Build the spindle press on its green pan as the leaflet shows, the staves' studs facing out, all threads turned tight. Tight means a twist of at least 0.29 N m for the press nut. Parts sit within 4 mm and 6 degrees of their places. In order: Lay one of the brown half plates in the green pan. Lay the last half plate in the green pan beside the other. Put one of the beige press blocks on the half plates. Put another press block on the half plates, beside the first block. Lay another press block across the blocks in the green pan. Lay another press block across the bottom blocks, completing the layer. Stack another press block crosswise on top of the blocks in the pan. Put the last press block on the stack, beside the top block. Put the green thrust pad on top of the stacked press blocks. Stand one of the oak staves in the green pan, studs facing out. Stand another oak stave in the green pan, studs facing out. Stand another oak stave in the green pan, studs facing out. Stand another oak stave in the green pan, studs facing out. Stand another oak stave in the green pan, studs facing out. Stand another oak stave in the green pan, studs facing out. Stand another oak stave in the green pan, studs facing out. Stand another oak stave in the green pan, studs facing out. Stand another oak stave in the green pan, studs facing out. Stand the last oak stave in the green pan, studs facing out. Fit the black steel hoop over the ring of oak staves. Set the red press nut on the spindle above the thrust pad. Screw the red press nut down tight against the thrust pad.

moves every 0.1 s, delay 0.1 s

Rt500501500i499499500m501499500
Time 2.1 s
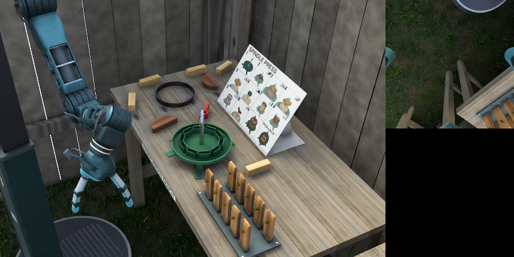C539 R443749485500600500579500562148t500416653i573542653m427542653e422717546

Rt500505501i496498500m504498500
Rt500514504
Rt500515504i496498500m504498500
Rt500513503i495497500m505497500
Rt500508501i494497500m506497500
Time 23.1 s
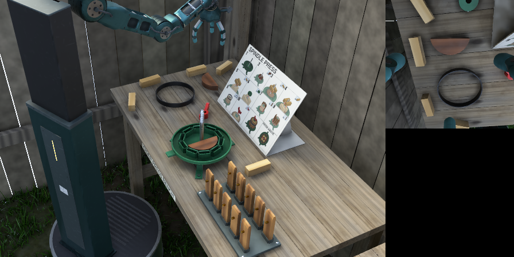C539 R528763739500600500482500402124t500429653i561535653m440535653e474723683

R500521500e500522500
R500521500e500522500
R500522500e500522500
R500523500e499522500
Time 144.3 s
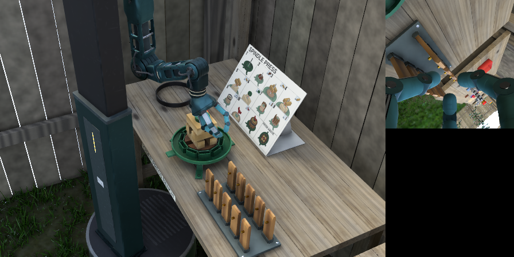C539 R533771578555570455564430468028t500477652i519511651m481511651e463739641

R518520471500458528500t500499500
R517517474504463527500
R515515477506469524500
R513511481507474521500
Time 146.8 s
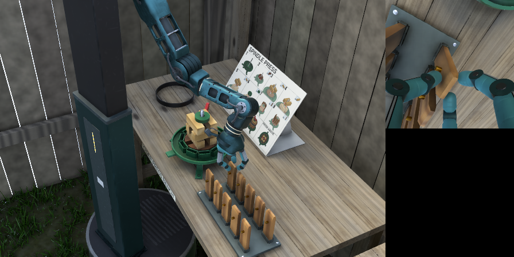C539 R544791561515599507589483542024t500480655i518510654m483510654e501722607

Rt500508497i494497498m506496498
Rt500511496i494496498m507496498
Rt500512495i493496497m507496497
Rt500513494i493496497m508495496
Rt500514493i492495496
Rt500515492
R500498500
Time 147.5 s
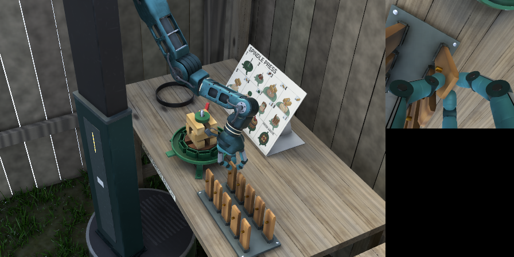C539 R544791561515599507589483542016t500485654i514508653m486508654e501722607

R500489500
R500480500500502499500
R500482502498513495500
R499489505495525489500
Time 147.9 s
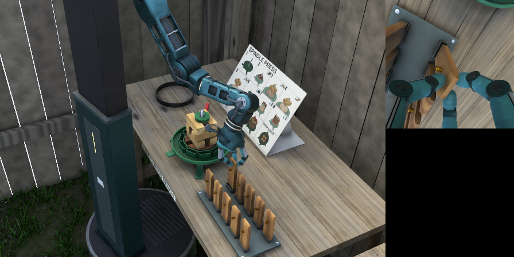C539 R544786561517598506590482539016t500485653i514508653m486508654e501722608

R501496511492536484500
R503500518492543481500
R504501524494545480500
R505500527497545481500
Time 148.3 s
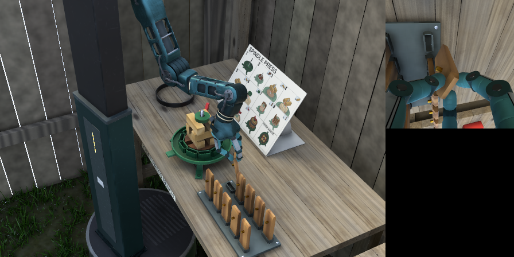C539 R545784566537591480592461491016t500485653i514508653m486508654e491730616

R503498529501545483500
R501495530504544485500
R499491531506543487500
R498488532508543488500
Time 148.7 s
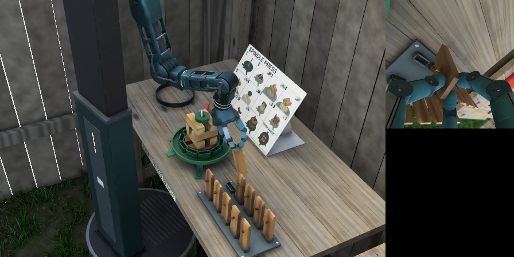C539 R547782578537582456556443440016t500485653i514508653m486508654e482736628

R497486533510544489500
R496484534511544490500
R494483536513544491500
R493483537515544492500
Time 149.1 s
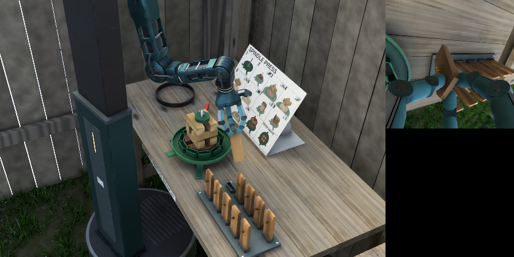C539 R545776593519585450498450414016t500485653i514508653m486508654e477737633

R491487539516545493500
R489491540518546495500
R487496539519546498500
R487500536519543500500
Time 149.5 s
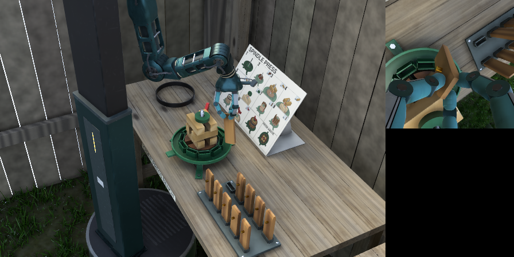C539 R540771610498594467438473426016t500485653i514508653m486508654e474738637

R488504529517535501500
R490505522513526502500
R495503512508514501500
hold
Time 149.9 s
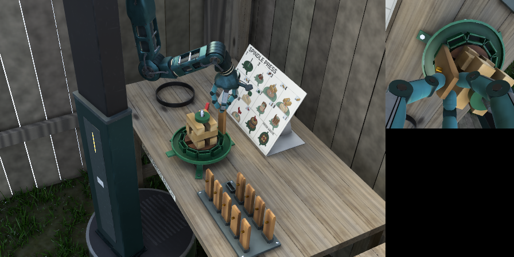C539 R535773622487599492411485457016t500485653i514508653m486508654e470739639

hold
hold
R497501499499500501500
R495503498498500502500
R496504498
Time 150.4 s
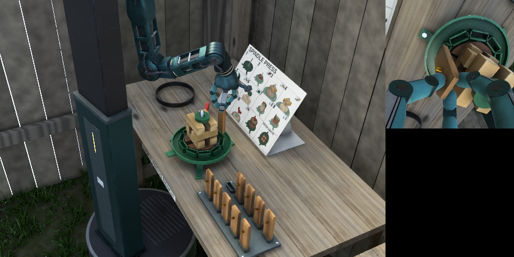C539 R535773622486599494410485458016t500485653i514508653m486508654e469739639

R498504499
R499504499
R500505499
R500506500
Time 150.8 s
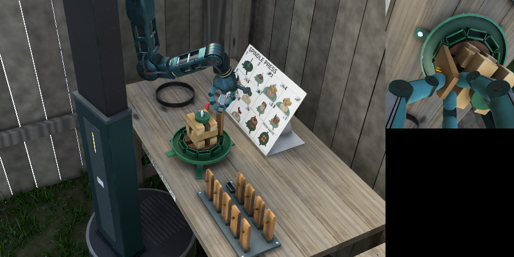C539 R534775622485599492411483458016t500485653i514508653m486508654e468739639

R500507500
R499509500
R499511500
R500511500
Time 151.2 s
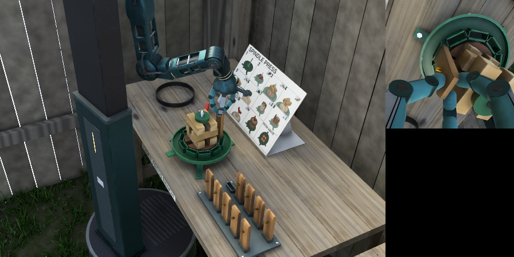C539 R534778621485599492411483458016t500485653i514508653m486508653e467739639

R501509500
R500505500
hold
R500500500
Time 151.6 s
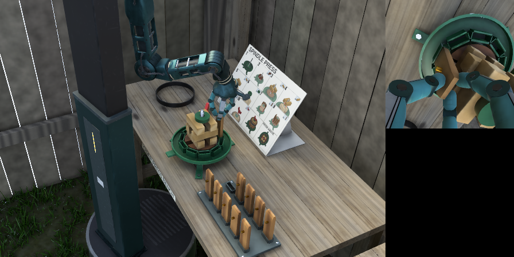C539 R534782621485599492411483458016t500485653i514508653m486508653e466739640

hold
Rt500497499
Rt500496499
Rt500496499i494496497m506496497
Rt500496499i501499500m500499500
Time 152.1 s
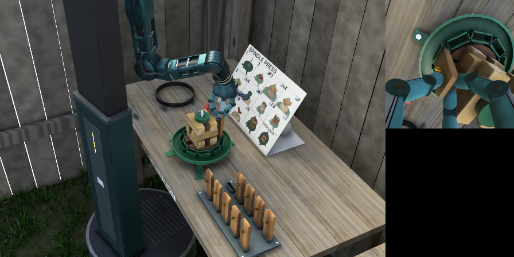C539 R534782621485599492411483458013t500480653i510506652m490506652e466739640

Rt500495499i505500502m495500502
Ri499499499m501499499
hold
Rt500501500
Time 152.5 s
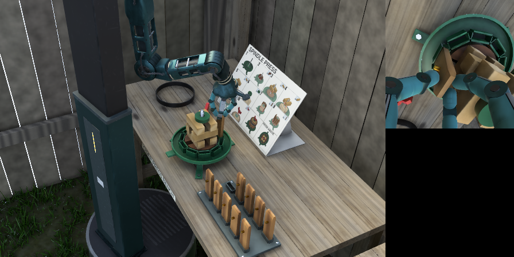C539 R534782621485599492411483458017t500475652i511506652m489506652e466739640

hold
Rt500502500
hold
hold
R501493500497495500500t500499500i513508502m486508502
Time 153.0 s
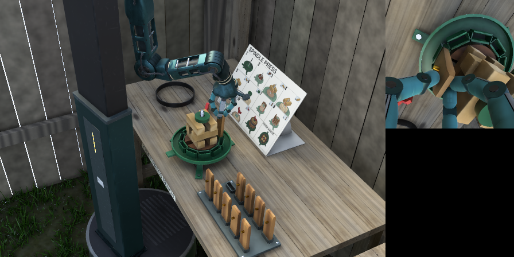C539 R534782621485599492411483458012t500476652i508505650m492505650e466739640

R504486499494488500500i514508502
R516485495488475499500i512507502
R529488490483463497500
R539492485480457498500
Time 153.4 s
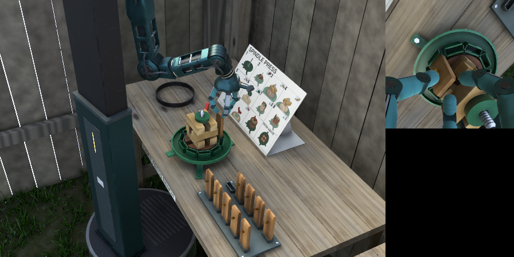C539 R538777619491597476424478439032t500475652i521512652m479512652e469739639

R543495482478457499500
R542497481478460500500
R538498481480464501500
R529498485484472502500
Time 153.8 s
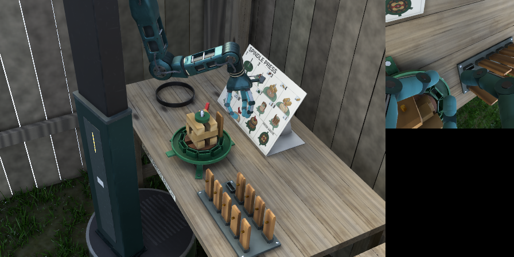C539 R557774611515584448470454416034t500475652i522512652m478513652e479737638

R520498490488481502500
R511499495494490501500
hold
hold
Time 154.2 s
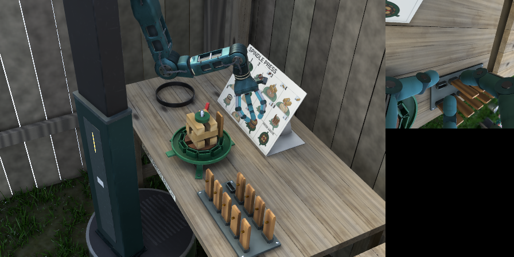C539 R565774607527577442492442419034t500475652i522512652m478513652e485736637

hold
B497500500
B487500500
B473500500
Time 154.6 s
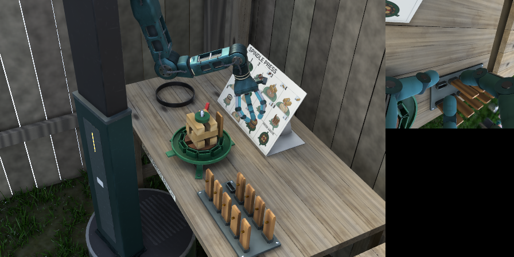C539 R564774607526577442491442419034t500475652i522512652m478513652e484736637

B460500500
B449500500
B442500500
B438500500
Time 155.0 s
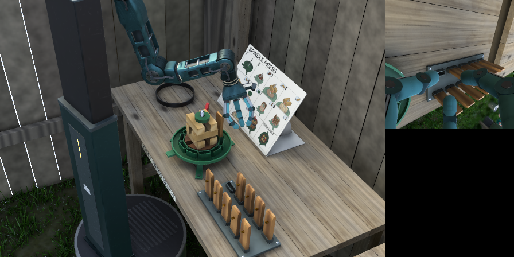C539 R550774595526577442491442419034t500475652i522512652m478513652e473736627

B439500500
B443500500
B450500500
B460500499
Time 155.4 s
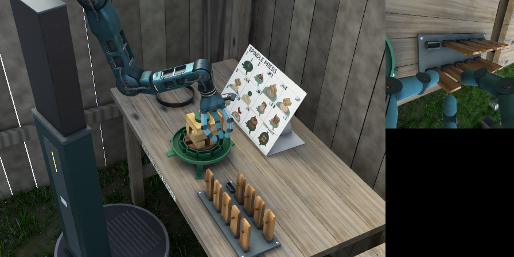C539 R530773578527577442491442419034t500475652i522512652m478513652e453736610

B473500499
B488500500
B498500496
B501500488
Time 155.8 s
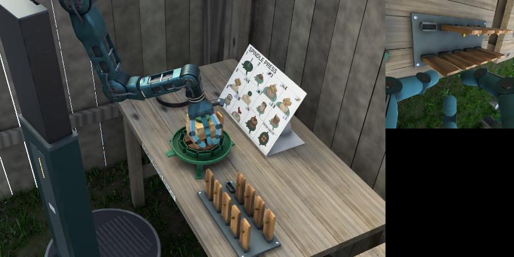C539 R522773571527577442491442419034t500475652i522512652m478513652e443736602

B501500476
B500500466
R497499496 B500500456
B500500447
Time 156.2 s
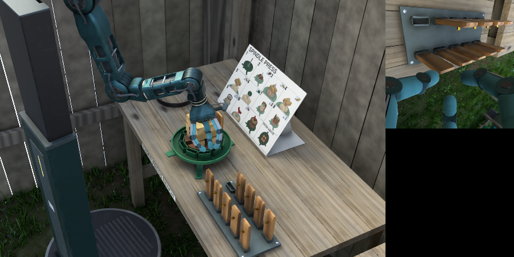C539 R521774563522577440485442420034t500475652i522512652m478513652e444736600

B500500439
B500500433
B500500427
B500500423
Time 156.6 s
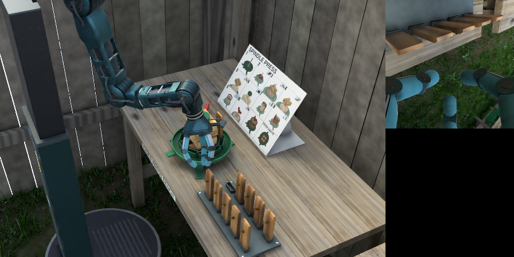C539 R514774542510577437470442424034t500475652i522512652m478513652e444736593

B500500420
B500500419
B500500419
R500500500 B500500421
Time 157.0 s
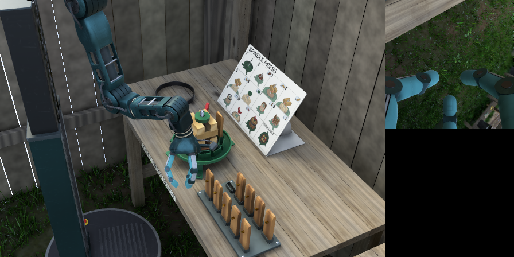C539 R498774518495577436453442433034t500475652i522512652m478513652e443736584

B500500424
B500500428
B500500434
R500499500 B500500441
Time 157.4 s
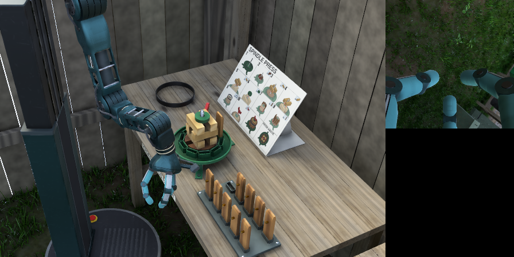C539 R479774499481577439440442445034t500475652i522512652m478513652e440736576

B500500449
R501500501 B500500458
R501500501 B500500468
R501500501 B500500479
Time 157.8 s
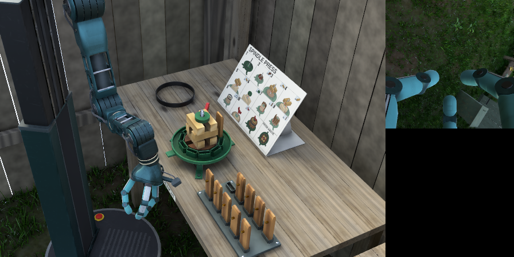C539 R465774490473577442432442455034t500475652i522512652m478513652e437736571

B500500489
R501500501 B504500497
B516500500
B532500501
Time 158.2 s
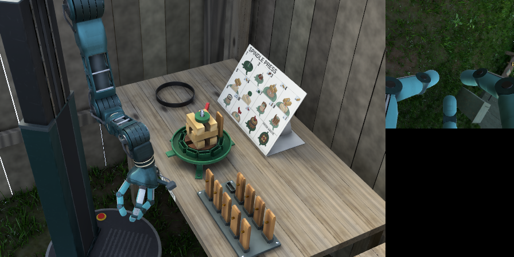C539 R462773488471577443431442457034t500475652i522512652m478513652e437736569

B546500501
B554500500
B556500500
B553500499
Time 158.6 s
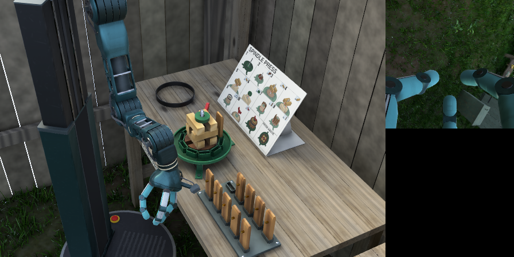C539 R483774484471577443431442457034t500475652i522512652m478513652e454736566

B544500499
B530500499
B514500500
hold
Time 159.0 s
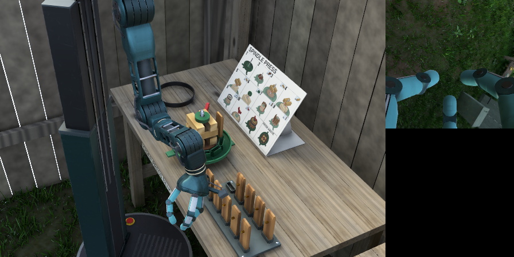C539 R500774480470577443431442457034t500475652i522512652m478513652e472736562

hold
hold
hold
hold
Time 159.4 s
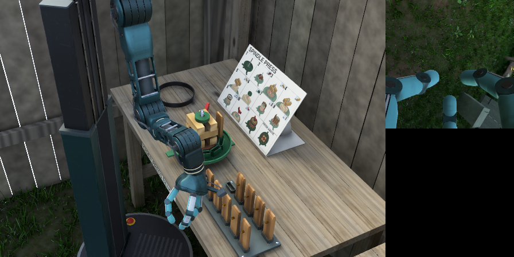C539 R498773481471577443431442457034t500475652i522512652m478513652e473736562

hold
hold
hold
R504502504501489504500
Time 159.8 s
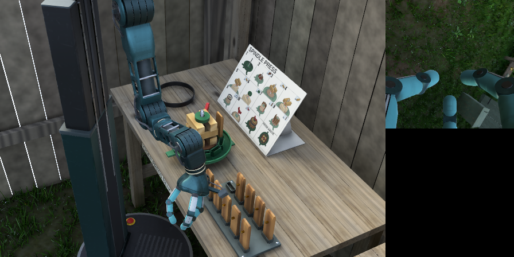C539 R499774481471577443431442457034t500475652i522512652m478513652e473736562

R512505507502477508500
R520508511503465512500
R524510514504456515500
R526511516504451516500
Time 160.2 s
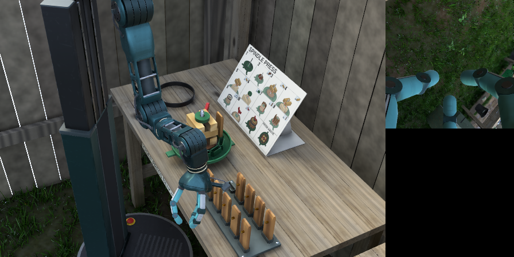C539 R505776484484576437461436433034t500475652i522512652m478513652e474736563

R527511515504450515500
R528510515504449514500
R529510514504448513500
R529509514505448512500
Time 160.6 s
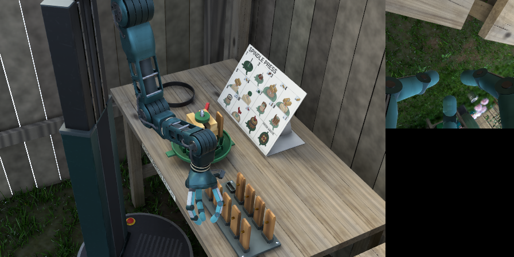C539 R518781491514579440531439427034t500475652i522512652m478513652e475736564

R529508514506449511500
R529506515507449511500
R529504517508448512500
R528502518510449512500
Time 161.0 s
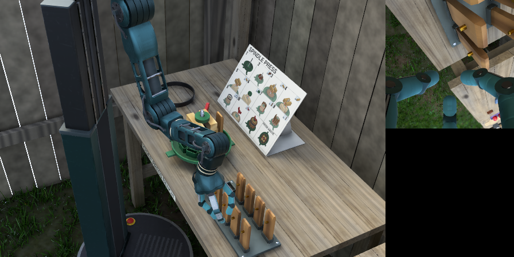C539 R530784498536588468583454467034t500475652i522512652m478513652e480734561

R527501519513451513500
R524499521515456515500
R521498521515462516500
R515498517512473514500
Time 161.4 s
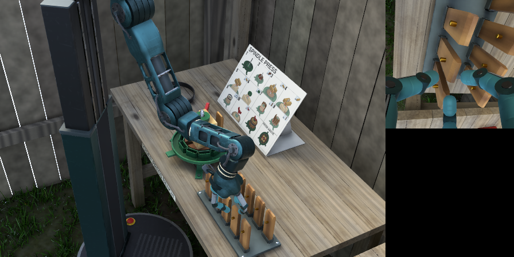C539 R541785507525596509594474523034t500475652i522512652m478513652e493728552

R509497512508484511500
R503498507504493506500
hold
R499500501
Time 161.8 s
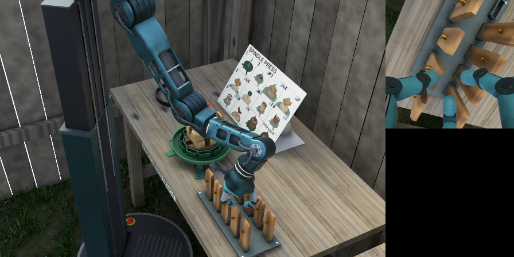C539 R544784512508597523590483541034t500475652i522512652m478513652e504720548

R500500500
R500501499
R500505496500501500500
R499510493500502500500
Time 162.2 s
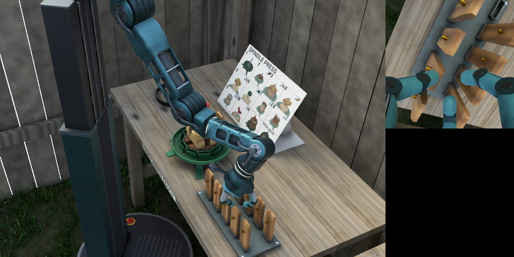C539 R544784512508597523590483541034t500475652i522512652m478513652e504720548

R498512492
R498513494
R499512497
R500510499
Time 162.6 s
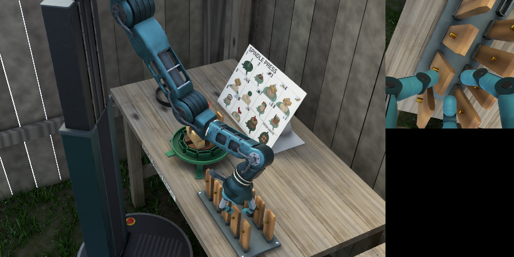C539 R543790509509597523590483539034t500475652i522512652m478513652e505718545

hold
hold
hold
hold
Rt500504502i496498501m504498501
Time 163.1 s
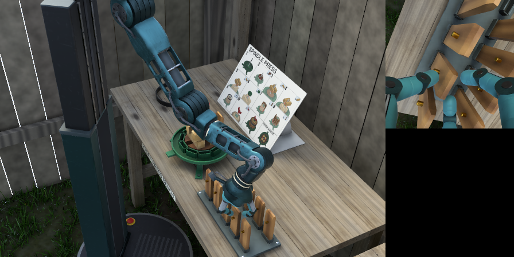C539 R543791509509597523590483539034t500475652i522512652m478513652e505717545

hold
Rt500504502
Rt500507499i496498500m504498500
Rt500508498i496497500m504497500
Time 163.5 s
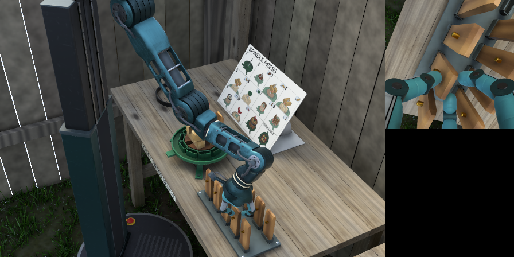C539 R543791509509597523590483539026t500479654i518511653m481511653e505717545

Rt500508498i495497499m505497499
Rt500507498i495497499m505497499
Rt500509498i494497499m505497499
Rt500509497m505497499
Rt500511496i493496497m506497498
Rt500513494i492495496m507496497
Rt500514493m508495496
R500499500t500515492
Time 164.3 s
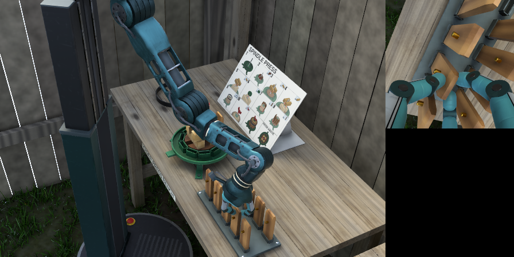C539 R543791509509597523590483539017t500485654i515509654m484509654e505717545

R500491500
R500481500
R501476500498495499500
R501475501496488498500
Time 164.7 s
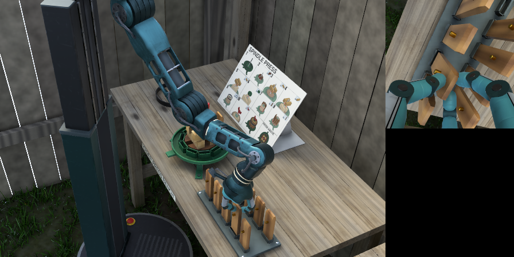C539 R543786509509597522590483540016t500485654i515509654m485509654e505718545

R501473505494481497500
R502470509493477497500
R503468515491473497500
R504466521491470497500
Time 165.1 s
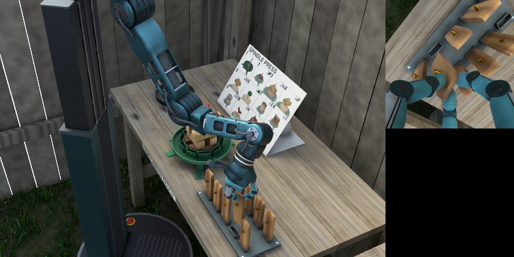C539 R544774511507599515574484566016t500485654i515509654m485509654e501724552

R503465530491467497500
R503466538492465498500
R502470549495462500500
R501476559498459503500
